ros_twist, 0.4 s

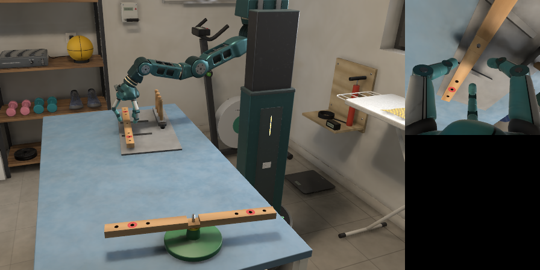R -31 641 81, 0 0 -100, -9 -100 0, 66, tips 0 -41 153, 36 21 153, -36 21 152. Base. Camera -1601 847 673, 87 -31 -40, -33 -94 2

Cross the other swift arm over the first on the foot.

twist: {linear: {x: 0.001, y: -0.002, z: -0.063}, angular: {x: 0.00, y: 0.00, z: 0.00}}
gripper: {position: 0.066}
thumb: {thumb_x: 0.000, thumb_y: 0.000, thumb_z: 0.000}
index: {index_x: 0.000, index_y: 0.000, index_z: 0.000}
middle: {middle_x: 0.000, middle_y: 0.000, middle_z: 0.000}
cmd_vel: {linear: {x: 0.000, y: 0.000}, angular: {z: 0.000}}
